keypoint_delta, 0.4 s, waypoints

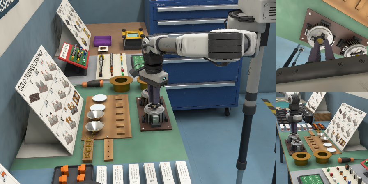R 45 646 1275, 0 100 0, -67 0 75, 15. Base. Camera 741, -1 43 90, 100 2 0

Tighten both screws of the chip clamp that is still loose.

R499502513511499528488499473 B500500500
